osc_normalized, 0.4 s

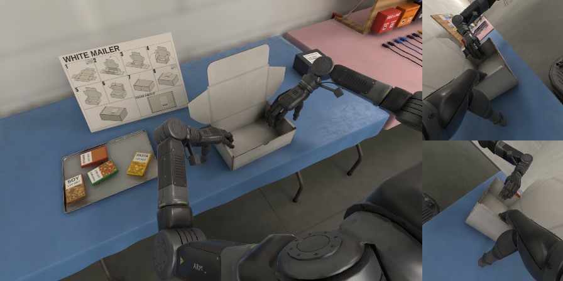R 507 -132 798, -1 17 -99, -6 98 17, 95, tips 15 -10 124, 21 95 127, 4 104 126, -12 105 121, -28 103 103. L 483 157 799, 2 -17 -99, -8 98 -17, 96, tips 15 11 123, 21 -104 125, 4 -104 125, -12 -105 121, -28 -103 103. Base. Camera 40 333 1454, 60 -21 -77, -40 -91 -6

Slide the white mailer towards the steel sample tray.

[0.001, -0.001, -0.001, 0.000, 0.000, 0.000, -0.97, 0.000, 0.000, 0.000, 0.006, 0.009, -0.002, 0.000, 0.000, 0.000, 0.000, 0.000, 0.000, 0.000, 0.000, 0.000, 0.001, -0.001, -0.001, 0.000, 0.000, 0.000, -0.99, 0.000, 0.000, 0.000, -0.003, -0.007, -0.002, 0.000, 0.000, 0.000, 0.000, 0.000, 0.000, -0.004, -0.002, -0.007, 0.034, 0.043, 0.001]
